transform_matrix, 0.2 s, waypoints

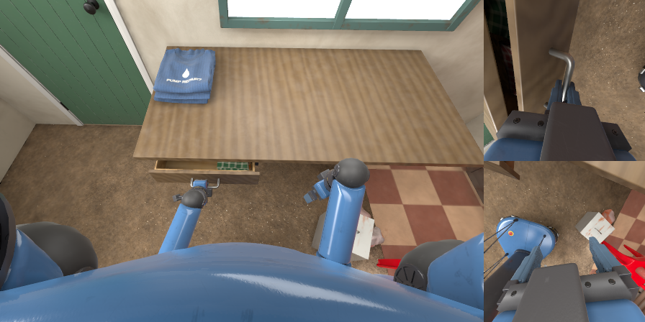R 356 -257 903, 14 -1 -99, 47 -88 7, 94. L 433 181 711, 56 2 -83, -83 -2 -56, 12. Base. Camera 94 3 1595, 47 2 -88, 4 -100 0
right matrix: 0.869 0.474 0.138 0.356 0.480 -0.877 -0.008 -0.257 0.117 0.073 -0.990 0.903; gripper: 0.094
left matrix: 0.026 -0.830 0.558 0.433 -1.000 -0.021 0.016 0.181 -0.002 -0.558 -0.830 0.711; gripper: 0.012
base: 0.000 0.000 0.000

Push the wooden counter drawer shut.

right matrix: 0.870 0.474 0.137 0.356 0.480 -0.877 -0.008 -0.257 0.117 0.073 -0.991 0.902
left matrix: 0.017 -0.820 0.572 0.456 -1.000 -0.013 0.012 0.179 -0.002 -0.572 -0.820 0.712; gripper: 0.000
